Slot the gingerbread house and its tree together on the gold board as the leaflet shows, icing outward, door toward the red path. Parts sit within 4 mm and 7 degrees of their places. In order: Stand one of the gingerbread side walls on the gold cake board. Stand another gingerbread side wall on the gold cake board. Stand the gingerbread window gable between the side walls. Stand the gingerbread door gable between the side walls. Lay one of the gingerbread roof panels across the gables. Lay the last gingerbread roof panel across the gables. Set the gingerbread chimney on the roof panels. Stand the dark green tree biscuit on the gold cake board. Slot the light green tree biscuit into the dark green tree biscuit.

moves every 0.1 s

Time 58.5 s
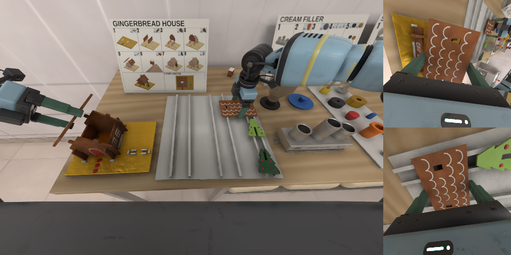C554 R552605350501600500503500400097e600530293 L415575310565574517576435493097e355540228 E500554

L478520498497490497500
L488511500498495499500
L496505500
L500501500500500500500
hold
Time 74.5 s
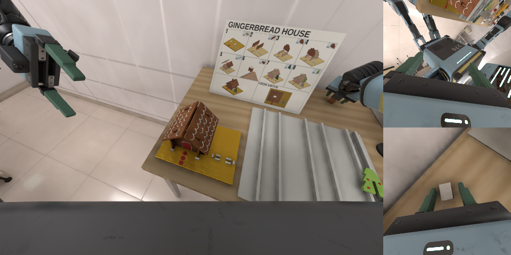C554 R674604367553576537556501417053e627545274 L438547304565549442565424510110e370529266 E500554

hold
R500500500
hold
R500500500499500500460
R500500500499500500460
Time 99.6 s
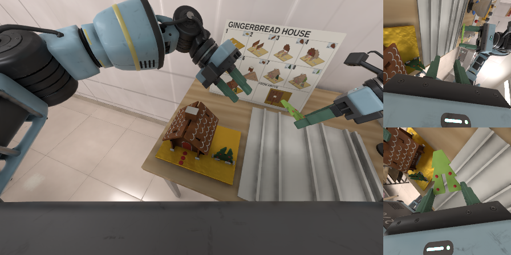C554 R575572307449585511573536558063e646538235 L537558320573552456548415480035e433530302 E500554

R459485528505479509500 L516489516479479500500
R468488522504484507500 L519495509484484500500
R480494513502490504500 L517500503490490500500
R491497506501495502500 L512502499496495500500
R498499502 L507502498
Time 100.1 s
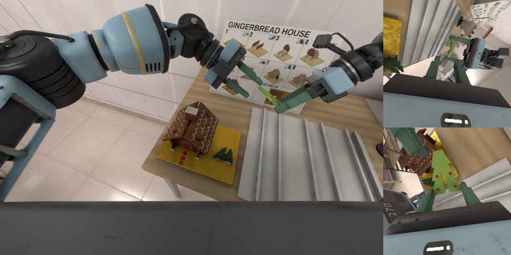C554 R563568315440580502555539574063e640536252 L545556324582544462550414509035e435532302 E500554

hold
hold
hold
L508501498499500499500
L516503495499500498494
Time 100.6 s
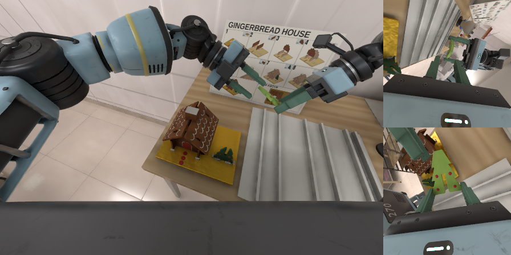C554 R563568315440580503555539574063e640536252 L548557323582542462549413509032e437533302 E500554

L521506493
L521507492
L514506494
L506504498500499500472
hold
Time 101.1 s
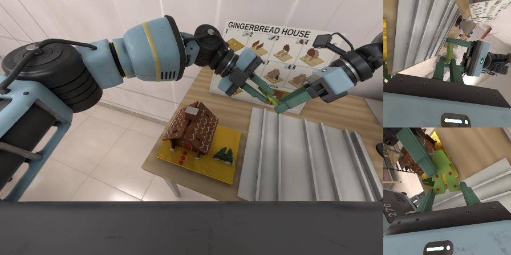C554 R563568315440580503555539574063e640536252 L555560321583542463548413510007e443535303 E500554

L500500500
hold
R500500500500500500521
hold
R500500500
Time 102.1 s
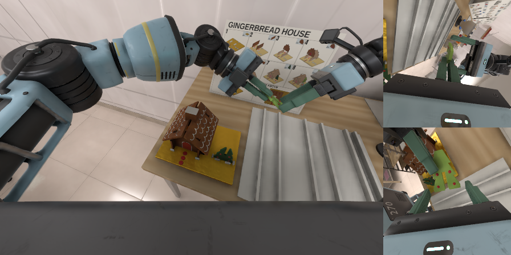C554 R565565315440580503555539574084e640536252 L555559321583542463548413509006e442535303 E500554

L501500499e500515501
Le501521501
R500500501 Le501524500
Le503523500
L500500500e504522499
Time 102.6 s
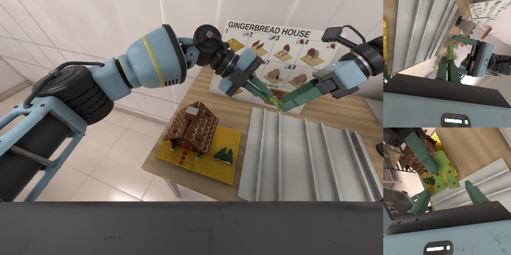C554 R565564315440580503555539574084e640535251 L555559320583542463548413510006e443545303 E500554

Le505522498
Le507521498
R502496498499500500500 Le506519497
R506482493495500499500 L499500499501500500500
R506472487488501498500 L496502494504500503500
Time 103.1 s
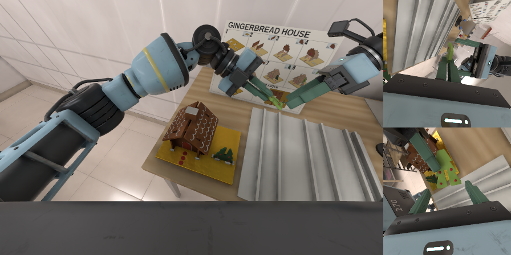C554 R567560313441581498556542571084e640535251 L554560320583543463549413509006e445554302 E500554

R498469479480502497500 L491505488509500509500
R492473478478502497500 L485506481514500515500
R492483484485501498500 L478508475519500520500
R496492492492500499500 L474510471523500524500
R499497497 L473510469525500526500
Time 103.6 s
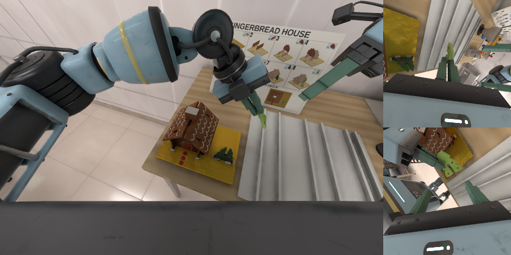C554 R564550306443580479559557557084e637530257 L544564308563576484574435484006e436538303 E500554

L472509469525500526500
L471508470525500526500
L472506472524500525500
L473504474522500524500
L477503477519499520500
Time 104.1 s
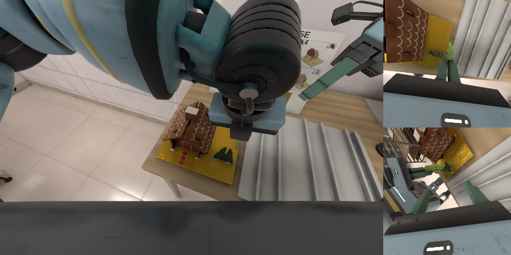C554 R564550306443579478559558557084e637530258 L530567293523595523593486466006e441510297 E500554

L484502484513499514500
L492501491507500508500
L497501496503500504500
L499500499
hold
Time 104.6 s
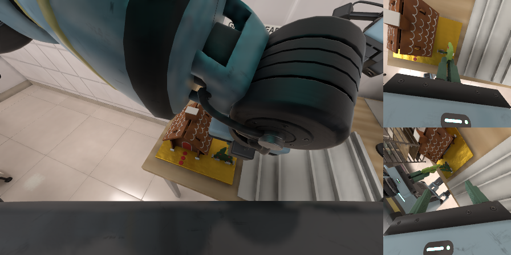C554 R564550306443580478559557557084e637530258 L526568289512594533594500466006e447502293 E500554

hold
L500502500
L500505499
L499509499
L498512499
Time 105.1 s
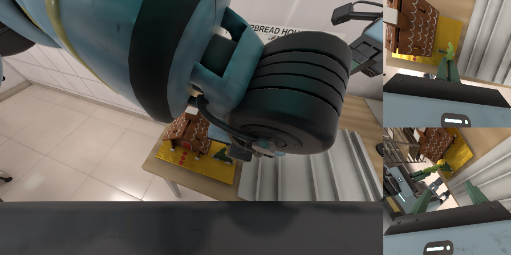C554 R564550306443580478559557557084e637530258 L526570289512594533594499466006e447503293 E500554

L499516499
L499518499
L499520499
L500520500
L501520500
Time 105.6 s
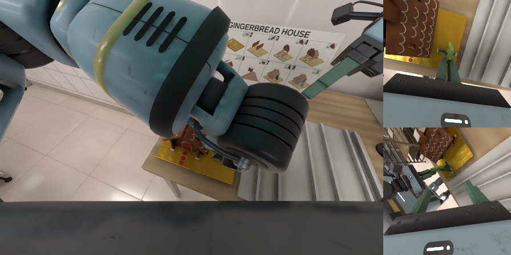C554 R564550306443580478559557557084e637530258 L526579289512594533594499466006e449508295 E500554

L500518500
L500517500
L500516500
L500515500
L500515500
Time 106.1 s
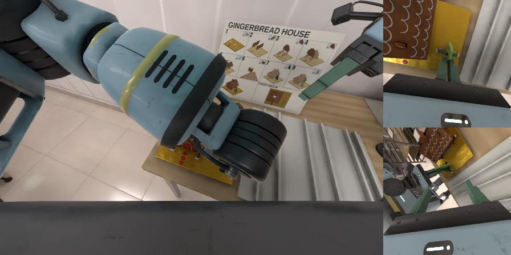C554 R564550306443580478559557557084e637530258 L526589289512594533594499466006e451513297 E500554

L500516500
L500514500
L500509500
L500505500500501500500
hold
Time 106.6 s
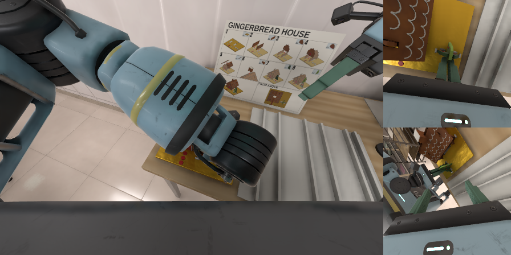C554 R564550306443580478559557557084e637530258 L526594289513594533594499466006e452516298 E500554

L500503500
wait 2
L500503500500500500523
hold
L500502500
hold
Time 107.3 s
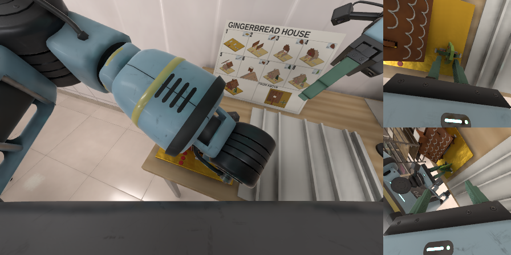C554 R564550306443580478559557557084e637530258 L526595289513594533594500465029e452516298 E500554

L499496499
L499490497e499491497
Re500496499 L497481494e497485495
L496473491
L491471496
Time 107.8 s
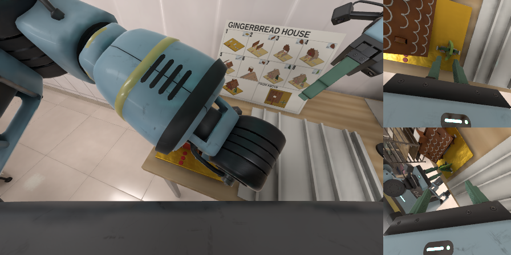C554 R564550306443580479559557557084e637529257 L525587286513593533594499465029e450511296 E500554

L484475506
L474478518500499501500
L464479527500499502500
L458480530
L455479528499499502500
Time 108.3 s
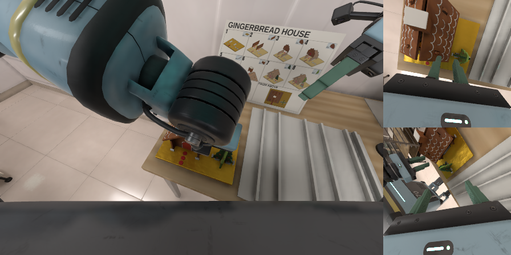C554 R564550306443579478559557557084e637529257 L510575296511594533594501466029e430507295 E500554

L453478522500499502500e449493486
L453478516500499502500e451492482
L453477509500499503500
L454477503
L455479497500500502500
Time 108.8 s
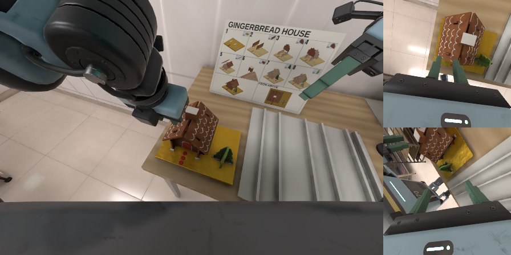C554 R564549306443579479559557557084e637529257 L484562303508594533594504467029e404504286 E500554

L459481493500500502500
L469485492500499502500
L481491494
L491496497
L497498499
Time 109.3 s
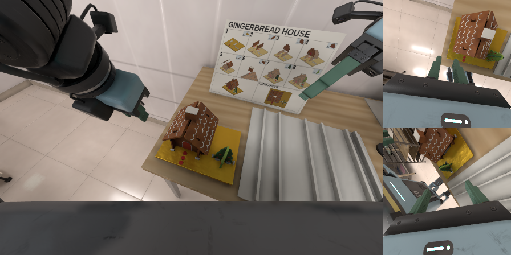C554 R564549306443580478559557557084e637529257 L470556300506594533595506468029e390504277 E500554

hold
L500500500
hold
hold
hold
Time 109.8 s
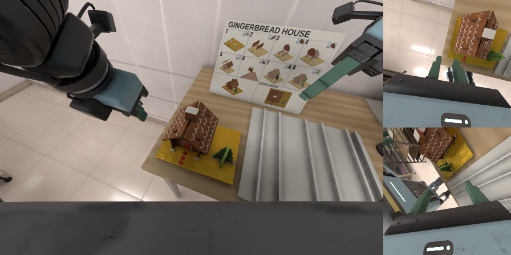C554 R564549306443580478559557557084e637529257 L470555300505594533595506468029e390504277 E500554

hold
hold
hold
hold
hold
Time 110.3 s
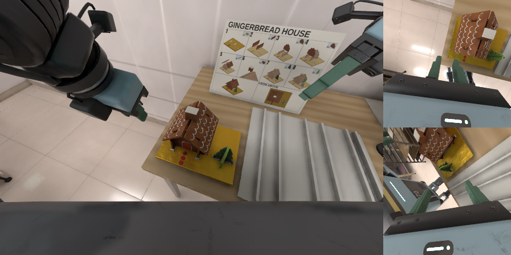C554 R564549306443580478559557557084e637529257 L470555300505594533595506468029e390504277 E500554

done
